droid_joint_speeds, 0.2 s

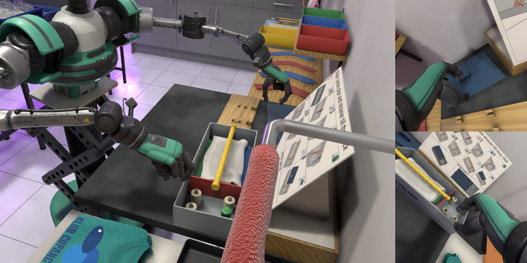R joints 78 74 -69 105 77 -44 10, 579 -291 133, 18 8 -98, 91 37 20, 28, tips 15 25 125, 23 68 125, 6 68 125, -10 40 66, -21 39 60. L joints 90 39 -78 71 54 -70 51, 697 252 123, 1 0 -100, -96 -28 0, 40, tips 15 -19 125, 23 -74 125, 6 -74 125, -10 -40 66, -21 -39 59. Torso joints 225. Base. Camera 857 -796 664, -33 75 -57, 90 43 4

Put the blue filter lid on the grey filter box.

[-0.06, 0.23, 0.02, 0.30, -0.04, 0.04, 0.13, 0.71, 0.000, 0.000, 0.000, 0.000, 0.000, 0.000, 0.000, 0.000, 0.000, 0.000, 0.000, 0.000, 0.000, 0.000, 0.000, 0.00, 0.00, 0.00, 0.00, 0.00, 0.00, 0.00, 0.58, 0.000, 0.000, 0.000, 0.000, 0.000, 0.000, 0.000, 0.000, 0.000, 0.000, 0.000, 0.000, 0.000, 0.000, 0.000, 0.000, 0.070, 0.000, 0.01]
